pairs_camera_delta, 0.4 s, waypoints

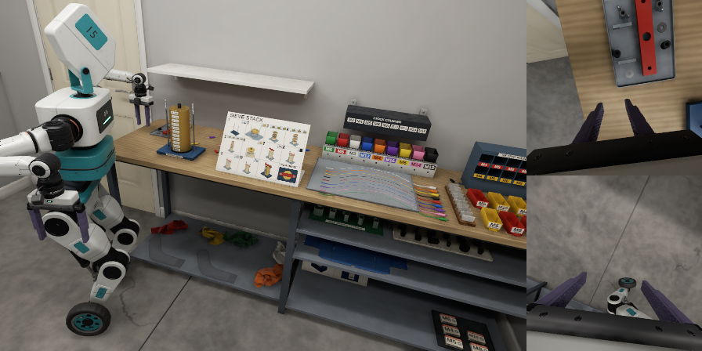R -649 200 1061, -7 88 46, -100 -7 -3, 128. L -711 -310 1933, -8 88 46, 95 21 -24, 50. Base. Camera 750, 7 -88 -46

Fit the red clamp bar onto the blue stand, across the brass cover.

R: position x=+0 y=+0 z=+0 | L: position x=+82 y=+20 z=+42 rotation rx=+0.4 ry=-0.3 rz=-0.5 | base forward=+0 left=+0 turn_left=+0.0
